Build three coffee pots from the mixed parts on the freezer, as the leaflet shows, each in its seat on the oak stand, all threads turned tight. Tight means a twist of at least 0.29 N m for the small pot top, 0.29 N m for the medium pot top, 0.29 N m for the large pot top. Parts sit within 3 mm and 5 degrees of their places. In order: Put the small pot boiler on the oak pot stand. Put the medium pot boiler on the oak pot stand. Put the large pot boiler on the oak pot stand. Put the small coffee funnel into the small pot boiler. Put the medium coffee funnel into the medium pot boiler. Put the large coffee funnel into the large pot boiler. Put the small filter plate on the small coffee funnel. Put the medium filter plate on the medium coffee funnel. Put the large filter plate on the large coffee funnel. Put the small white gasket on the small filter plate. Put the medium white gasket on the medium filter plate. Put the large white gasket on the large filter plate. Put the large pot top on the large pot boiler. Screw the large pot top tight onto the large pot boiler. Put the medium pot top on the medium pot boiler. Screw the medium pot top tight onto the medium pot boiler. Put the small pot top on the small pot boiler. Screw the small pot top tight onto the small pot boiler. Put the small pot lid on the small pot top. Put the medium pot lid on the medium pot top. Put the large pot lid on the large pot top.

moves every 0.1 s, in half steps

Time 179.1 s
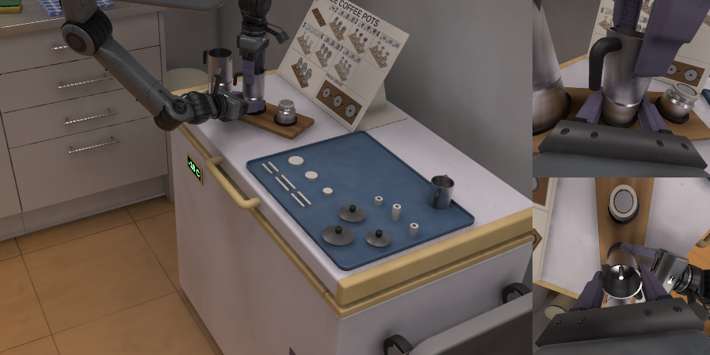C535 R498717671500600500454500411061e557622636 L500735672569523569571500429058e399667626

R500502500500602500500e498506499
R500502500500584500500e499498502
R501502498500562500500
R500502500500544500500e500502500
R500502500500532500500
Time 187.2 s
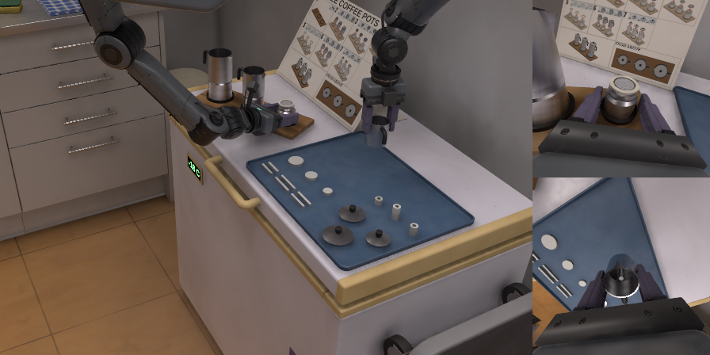C535 R573715604500600500596500529052e602594558 L523735657569522568570500429063e422667610

R409480591500450500500 L500500500500500500473
R407480589500452500500
R409478591500452500500e483536624 L500500500
R409478591500450500500e472528630
R409478591500450500500
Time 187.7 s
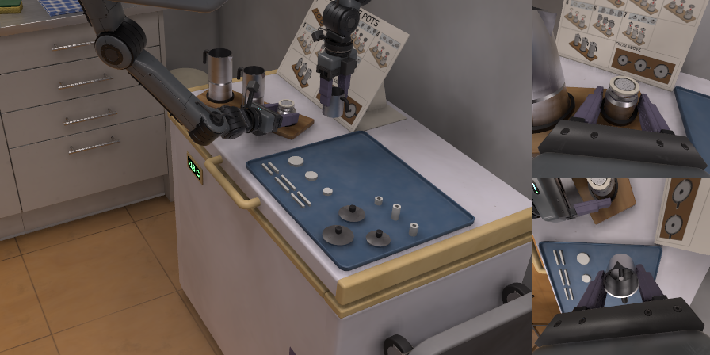C535 R547709630501600500571499571052e599605590 L523735657569522569570500429054e422667610

R410480589499450502500
R411482588500452500500
R417490582500456500500
R430504569500462500500
R456530544500476500500
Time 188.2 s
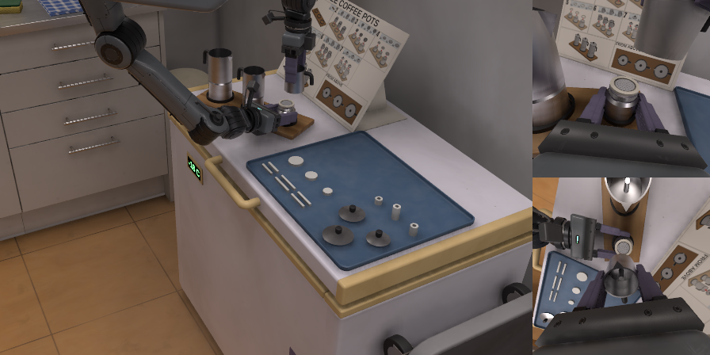C535 R524706653500600500534500594052e583610620 L523735657569522568570500429051e422667610

R479546522502488501500
R493540505
R500524500
hold
R500502500
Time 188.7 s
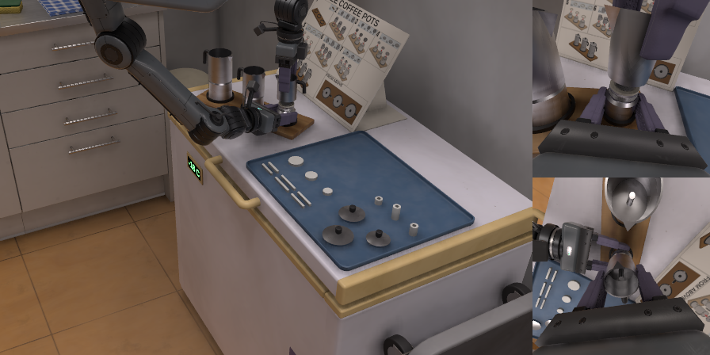C535 R521715655500600501529500596052e579614622 L523735657569522569570500429051e422667610

hold
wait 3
R502506501
R502510501498498499500
R500510500
R500510500500500500500
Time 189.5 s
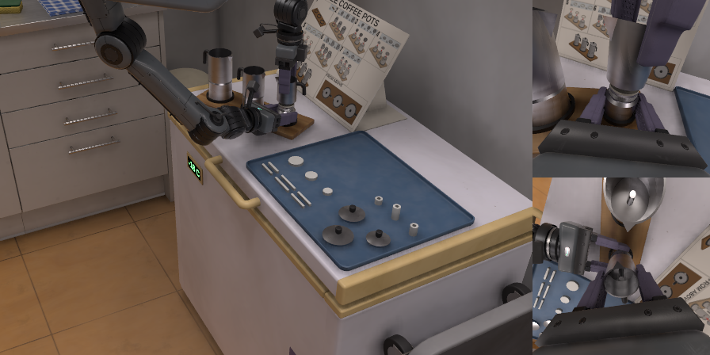C535 R521716656500600500528500596052e578615623 L523735657569522568570500429051e422667610

R500510500
R500510500
R500510500
R500512500
R500512500
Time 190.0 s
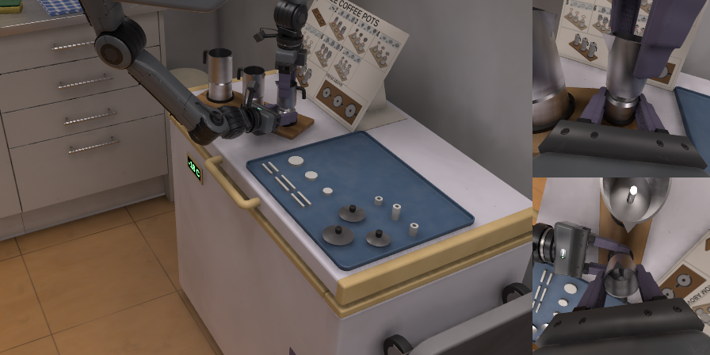C535 R521719656500600500528500596052e578617622 L523735657569522568570500429051e422667610

R500510500
R500510500
R500508500
R500504500
hold
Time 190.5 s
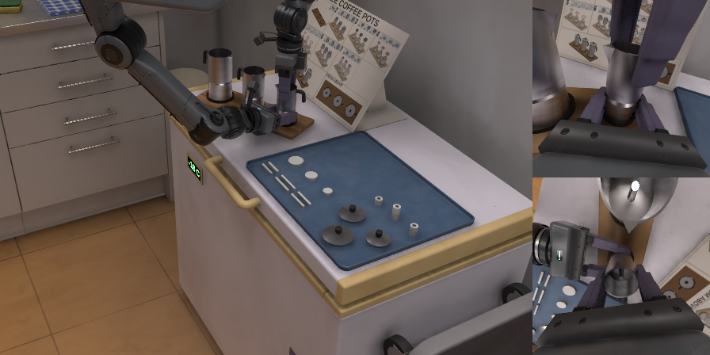C535 R521722655500600500528500596052e577618622 L523735657569522569570500429051e422667610

hold
R500504500500550500500e500506497
R500504500500598500500
R500504500500614500500
R500504500500616500500
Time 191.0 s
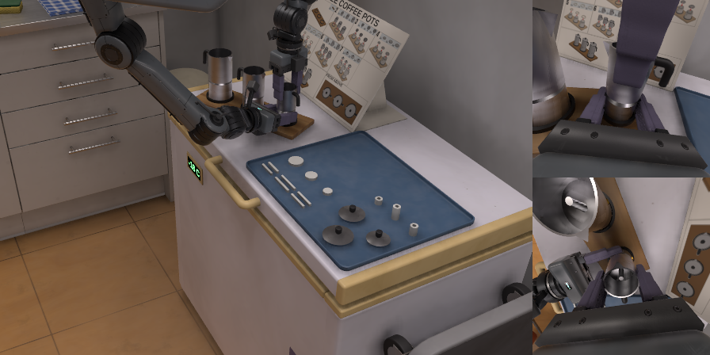C535 R521722655500600500583500555052e577621620 L523735657569522569570500429051e422667610

R500502500500616500500
R500502500500616500500
R500502500500618500500
R500502500500618500500
R500502500500616500500
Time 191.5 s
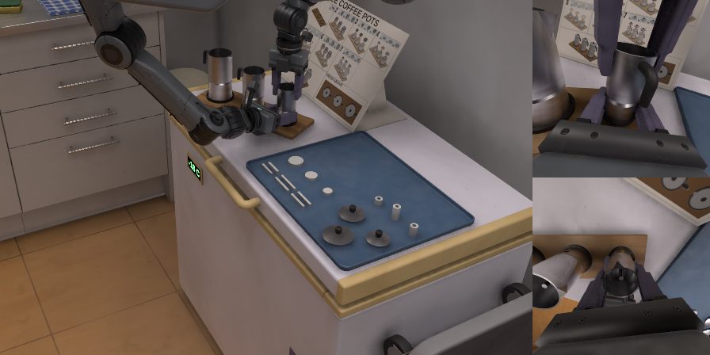C535 R521722655500600500586500450052e577627616 L523735657569522568570500429051e422667610

R500502500500614500500
R500502500500616500500e501504496
R500502500500616500500e502496501
R500502500500616500500e501500498
R500502500500614500500e500502497
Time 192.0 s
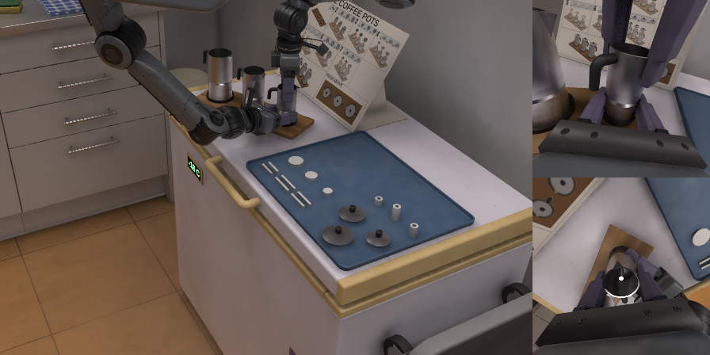C535 R521722655500600500493500400052e577629614 L523735657569522569570500429051e422667610

R500502500500614500500e499504494
R500502500500616500500e501498498
R500502500500616500500
R500502500500614500500e502500501
R500502500500614500500
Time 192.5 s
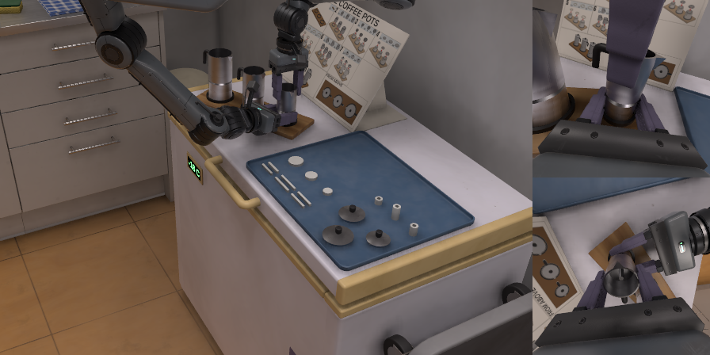C535 R521722656500600500412500452052e577629614 L523735657569522569570500429051e422667610

R500502500500614500500e501500498
R500502500501616498500e502496501
R500502500500608500500
R500502500500566500500
hold
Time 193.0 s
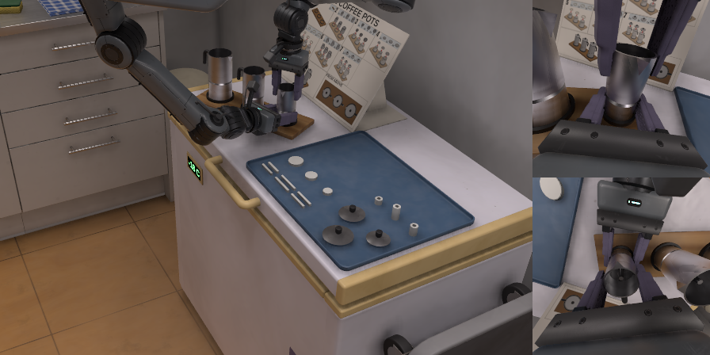C535 R521722656500600500410500543052e576631613 L523735657569522568570500429051e422667610

hold
hold
R500500500500500500500
hold
hold
hold
R500500500500500500516
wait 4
